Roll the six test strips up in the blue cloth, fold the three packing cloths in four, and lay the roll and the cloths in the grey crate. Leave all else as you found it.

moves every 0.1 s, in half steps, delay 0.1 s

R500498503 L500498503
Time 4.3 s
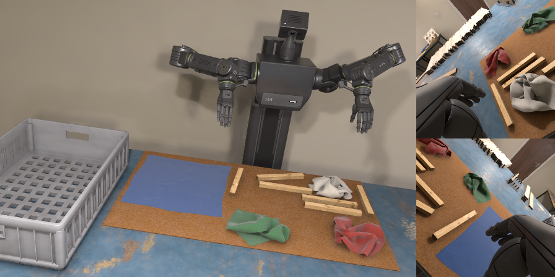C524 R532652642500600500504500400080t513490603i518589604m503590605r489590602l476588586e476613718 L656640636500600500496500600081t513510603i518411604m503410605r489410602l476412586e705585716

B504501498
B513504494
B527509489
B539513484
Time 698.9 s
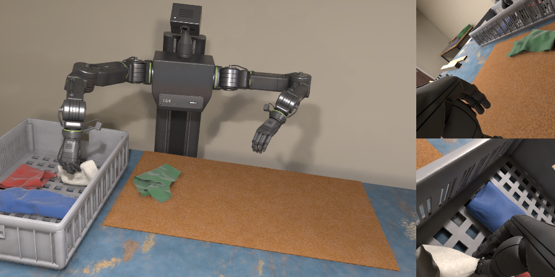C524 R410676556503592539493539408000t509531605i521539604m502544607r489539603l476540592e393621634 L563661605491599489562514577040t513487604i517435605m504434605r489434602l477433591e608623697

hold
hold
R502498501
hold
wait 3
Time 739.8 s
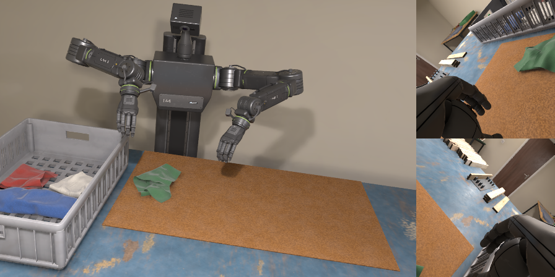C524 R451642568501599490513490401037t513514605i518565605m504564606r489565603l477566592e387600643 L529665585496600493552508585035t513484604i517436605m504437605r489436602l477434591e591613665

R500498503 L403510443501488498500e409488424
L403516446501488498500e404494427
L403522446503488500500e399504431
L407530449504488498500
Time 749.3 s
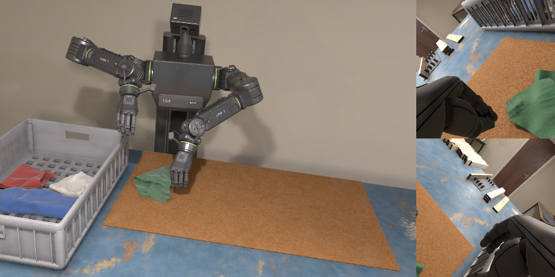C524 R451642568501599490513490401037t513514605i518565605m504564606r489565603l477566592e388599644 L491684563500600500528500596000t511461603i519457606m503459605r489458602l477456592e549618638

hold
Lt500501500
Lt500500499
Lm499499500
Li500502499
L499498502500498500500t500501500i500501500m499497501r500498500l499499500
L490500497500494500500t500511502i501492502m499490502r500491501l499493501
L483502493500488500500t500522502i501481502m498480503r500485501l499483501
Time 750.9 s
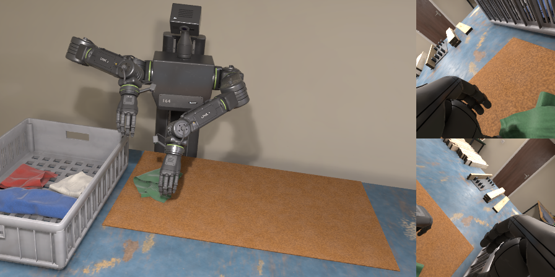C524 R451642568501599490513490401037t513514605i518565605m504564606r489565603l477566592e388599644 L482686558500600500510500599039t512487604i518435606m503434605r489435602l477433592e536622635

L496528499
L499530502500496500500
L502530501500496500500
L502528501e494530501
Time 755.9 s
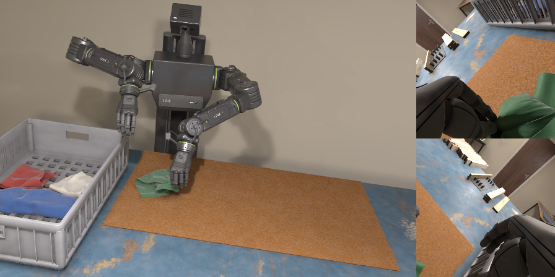C524 R451642568501599490513490401037t513514605i518565605m504564606r489565603l477566592e388599644 L491684562500600500521500598000t511467604i517457606m503457606r489462603l477460592e549622637

hold
L500500503
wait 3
L500500503
hold
hold
L503488507e500488503
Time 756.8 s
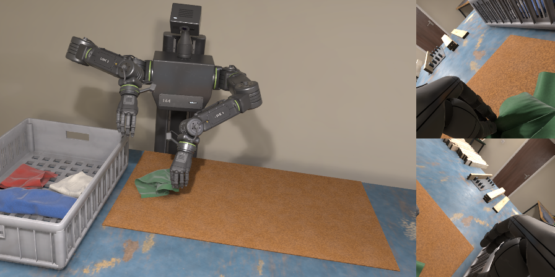C524 R451642568501599490513490401037t513514605i518565605m504564606r489565603l477566592e388599644 L491684562500600500522500598000t511467604i517457606m503457606r489462603l477460592e549622637

L506476512497500500500
L512456518494500501500
L518440523492500501500
L522424528490500503500
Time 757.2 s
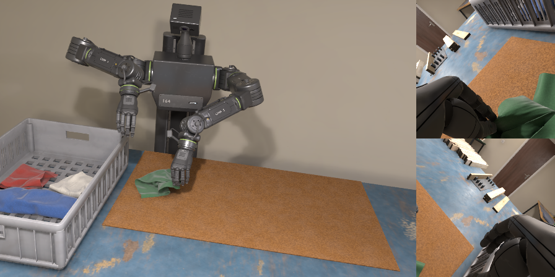C524 R451642568502599490513490401037t513514605i518565605m504564606r489565603l477566592e388599644 L492681563500600498522502598000t511467604i517457606m503457606r489462603l477460592e551619638

L524418532490500503500
L526416533490500503500e545452527
L524416532489500502500e541452529
L527414531489500502500e541454532
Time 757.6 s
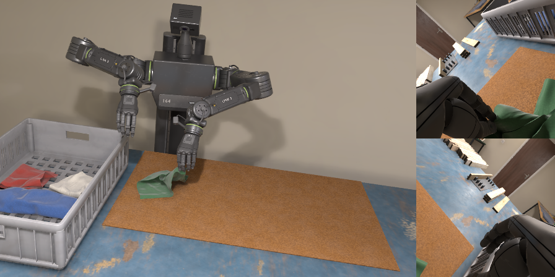C524 R451642568501599490513490401037t513514605i518565605m504564606r489565603l477566592e388599644 L496668568499600492522508597000t511467604i517457606m503457606r489462603l477460592e559611642

L528414530488500504500e540460533
L529414528485498504500
L530416526483498503500
L533416526483496503500
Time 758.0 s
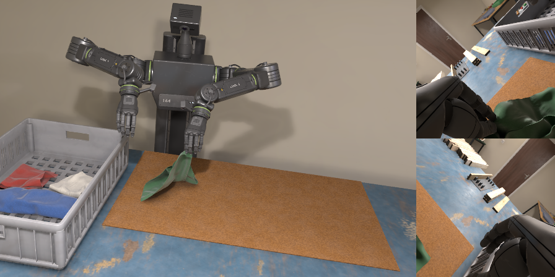C524 R451642568501599490513490401037t513514605i518565605m504564606r489565603l477566592e388599644 L500653572497599484521516596000t511467604i517457606m503457606r489462603l477460592e566603648

L534416524483496503500
L535416523482496504500
L535416523480498503500e536474540
L537416521480498503500e534474541
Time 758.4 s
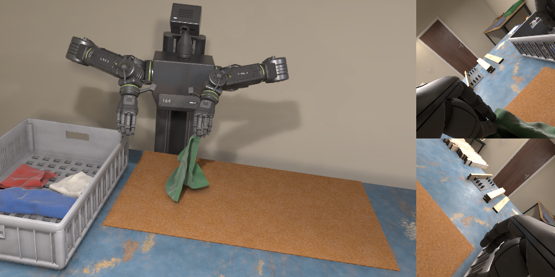C524 R451642568501599490513490401037t513514605i518565605m504564606r489565603l477566592e388599644 L506639576495596474519526595000t511468604i517457606m503458606r489462603l477460592e574599655

L535416523480496503500
L535418523480496503500
L534422521480496503500
L531428519483498503500
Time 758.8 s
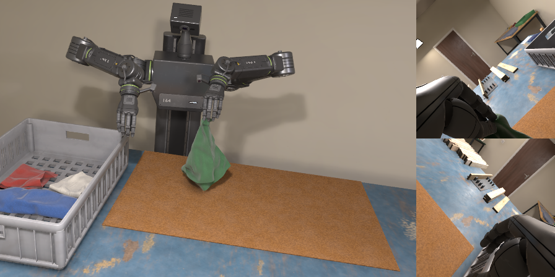C524 R451642568501599490513490401037t513514605i518565605m504564606r489565603l477566592e388599643 L512624579494593463516538591000t511468604i517457606m503458606r489462603l477460592e580595662

L527436517486498502500
L523446516489498502500
L518456513489498502500e509490521
L515464510492498501500
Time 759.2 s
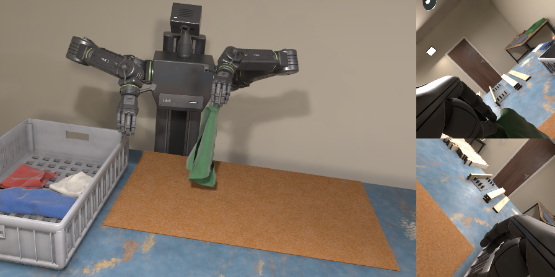C524 R451642568501599490513490401037t513514605i518565605m504564606r489565603l477566592e388599643 L517613581493589454514546588000t511468604i517457606m503458606r489462603l477460592e584594667

L510474507494498501500
L505484506
hold
hold
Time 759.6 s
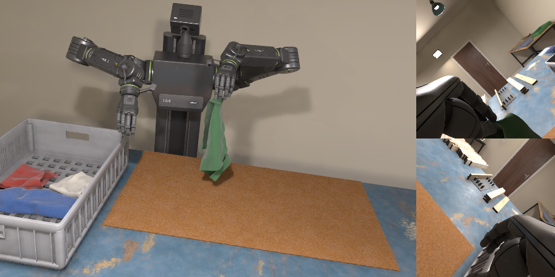C524 R451642568501599490513490401037t513514605i518565605m504564606r489565603l477566592e388599643 L519608582493587451513550586000t511468604i517457606m503458606r489462603l477460592e585592670

hold
hold
B501504498
B502514495
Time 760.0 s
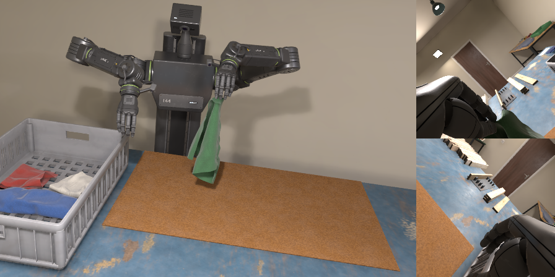C524 R451642568501599490513490401037t513514605i518565605m504564606r489565603l477566592e388599643 L519608582493587451513550586000t511468604i517457606m503458606r489462603l477460592e585592670

B503527490
B505540485
L512500504499500502500 B507550480
L508500503 B508558477
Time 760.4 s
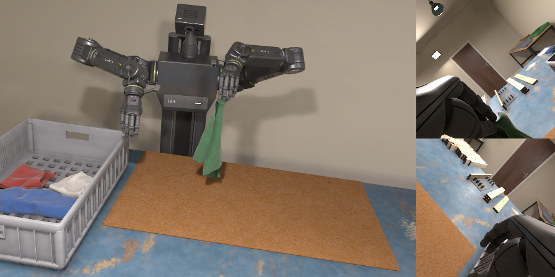C524 R456642569502599490511490401037t513514605i518565605m504564606r489565603l477566592e395599645 L524608581492587451515550585000t511468604i517457606m503458606r489462603l477460592e593592667

B509563475
B509566473
B509566473
B509564475
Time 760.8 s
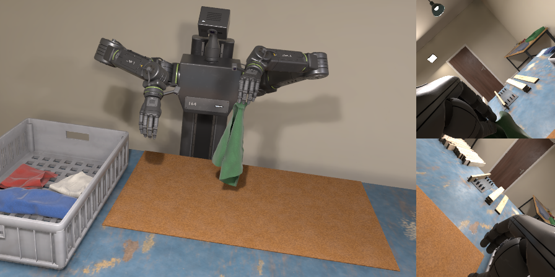C524 R471642569500599490504490401037t513514605i518565605m504564606r489565603l477566592e415599650 L540608577488587451521550584000t511468604i517457606m503458606r489462603l477460592e614592658

B509559477
B507551480
B505540484
B504528489
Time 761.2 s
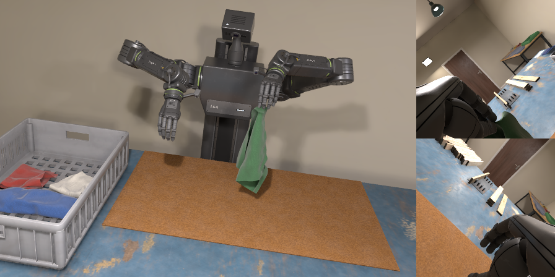C524 R486641569499599490497490401037t513514605i518565605m504564606r489565603l477566592e435599653 L556608571484587452526550582000t511468604i517457606m503458606r489462603l477460592e634592648

B502516493
hold
hold
hold
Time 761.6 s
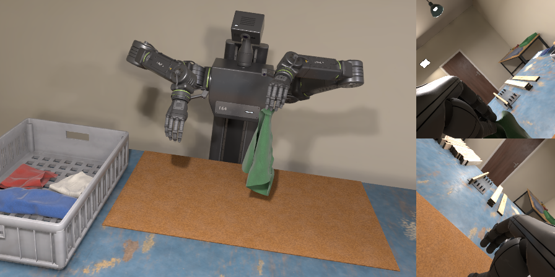C524 R490642568499599490495490401037t513514605i518565605m504564606r489565603l477566592e441599655 L560608570483587453528550582000t511468604i517457606m503458606r489462603l477460592e640592644

hold
hold
hold
hold
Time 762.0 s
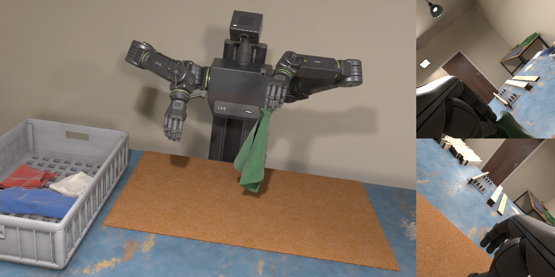C524 R490642569499599490495490401037t513514605i518565605m504564606r489565603l477566592e441599654 L559608570484587453528550582000t511468604i517457606m503458606r489462603l477460592e640592644

R501500506501498496500t500496500i500503500m500504500r500504500l500504500
R504502508501498488500i500504500
R511508513504496481500
R516510516504494473500
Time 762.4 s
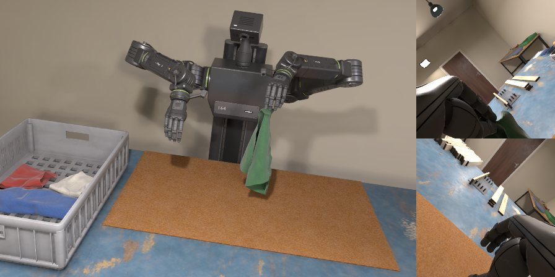C524 R490642569502599490495490401042t513512605i518567605m504567606r489568603l477570592e441599655 L559608570484587453528550582000t511468604i517457606m503458606r489462603l477460592e640592644

R518514520505492469500
R518514520504490466500
R519516521505490465500
R521516519505490465500
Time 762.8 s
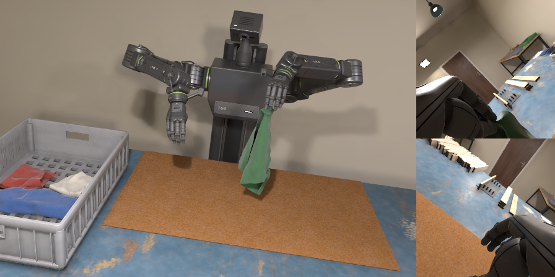C524 R494644572519598493498493400045t513511605i518569605m504568606r489569603l477570592e437604657 L559608570484587453528550582000t511468604i517457606m503458606r489462603l477460592e640592644

R521516519505492465500
R521516519505492465500
R519518521507492463500
R522518521507490463500e483532510
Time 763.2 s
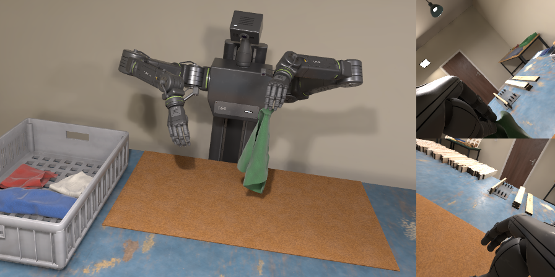C524 R498647575539592498502496400045t513511605i518569605m504568606r489569603l477570592e433610659 L559608570484587453528550582000t511468604i517457606m503458606r489462603l477460592e640592644

R522518521507490463500
R522518521505490465500
R522518521505490465500
R522518521505490465500
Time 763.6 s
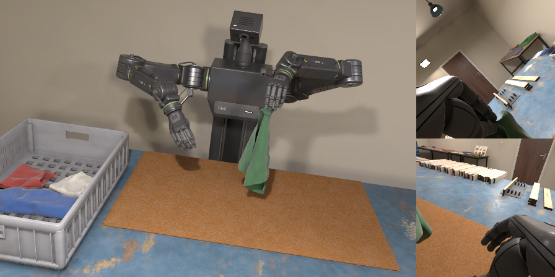C524 R502650578558581504508499400045t513511605i518569605m504568606r489569603l477570592e430615661 L559608570484587453528550582000t511468604i517457606m503458606r489462603l477460592e640592644

R521518519505492465500
R521518519505492465500
R519516518504492466500
R517516517505492469500
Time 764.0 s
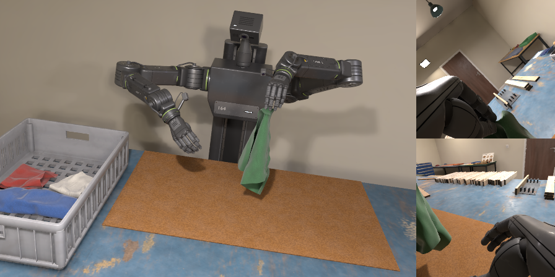C524 R506653582573568510513500401045t513511605i518569605m504568606r489569603l477570592e427623662 L559608570484587453528550582000t511468604i517457606m503458606r489462603l477460592e640592644

R517512514503494475500
R515510513502496480500
R512508511503496485500
R509506509503496490500
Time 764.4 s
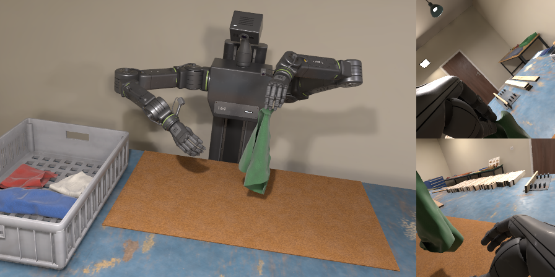C524 R510655584582555514517500401045t513511605i518569605m504568606r489569603l477570592e427630663 L559608570484587453528550582000t511468604i517457606m503458606r489462603l477460592e640592644

R504502505502498494500
hold
hold
hold
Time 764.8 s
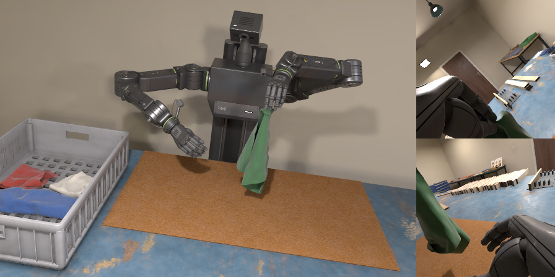C524 R511656585585550516518500402045t513511605i518569605m504568606r489569603l477570592e427633663 L559608570484587453528550582000t511468604i517457606m503458606r489462603l477460592e640592644

hold
hold
hold
hold
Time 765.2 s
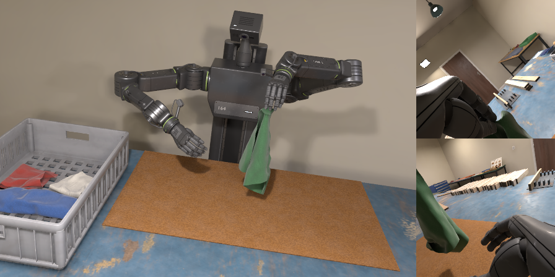C524 R511655585585550516518500402045t513511605i518569605m504568606r489569603l477570592e427633663 L559608570484587453528550582000t511468604i517457606m503458606r489462603l477460592e640592644

hold
hold
hold
hold
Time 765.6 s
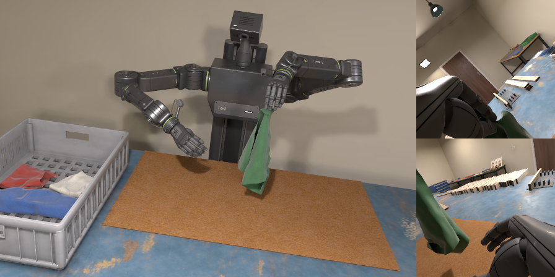C524 R511655585585550516518500402045t513511605i518569605m504568606r489569603l477570592e427633663 L559608570484587453528550582000t511468604i517457606m503458606r489462603l477460592e640592644

hold
hold
hold
hold
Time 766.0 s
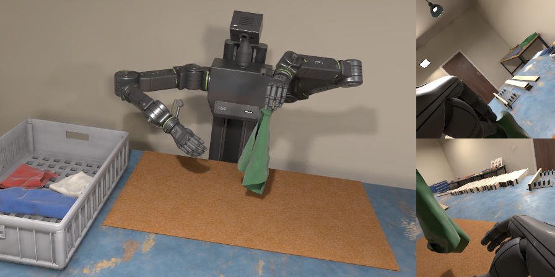C524 R511655585585550516518500402045t513511605i518569605m504568606r489569603l477570592e427633663 L559608570484587453528550582000t511468604i517457606m503458606r489462603l477460592e640592644

hold
hold
hold
L500498503500492503500
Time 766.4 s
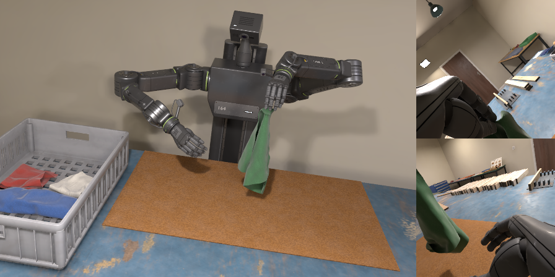C524 R511655585585550516518500402045t513511605i518569605m504568606r489569603l477570592e427633663 L559608570484587453528550582000t511468604i517457606m503458606r489462603l477460592e640592644

L502498501501484506500
L503500500501476508500
L503500500503470510500
L504502501505466511500
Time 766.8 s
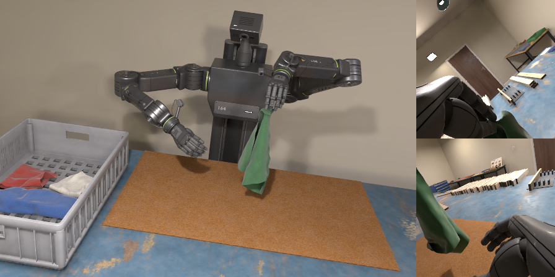C524 R511655585585550516518500402045t513511605i518569605m504568606r489569603l477570592e427633663 L559608570485586452519550584000t511468604i517457606m503458606r489462603l477460592e639592643

L504500501506466512500
L503500500504466512500e470480491
L503500500504466512500e465472497
L503500500505464511500e460462504
